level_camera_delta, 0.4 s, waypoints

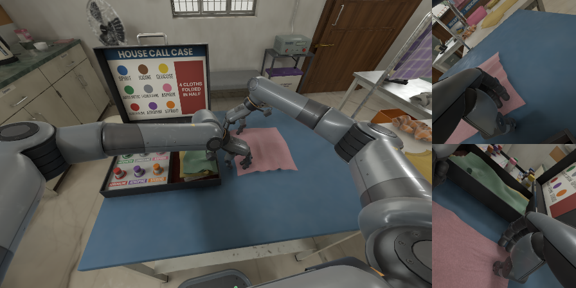R 79 482 543, -1 100 0, -100 -1 -6, 27, tips 16 25 123, 26 69 125, 6 68 124, -13 40 66. L 79 482 359, 2 100 -1, -99 2 -14, 31, tips 17 -24 124, 26 -73 126, 6 -68 124, -13 -40 67. Base. Head -11 46. Camera 499, 0 72 70, 100 0 0

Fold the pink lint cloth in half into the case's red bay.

R494502500500500500495t501505499i500500500m500501500r500500500 L494504500499500501496t499499500i499508498m500500501r500500500
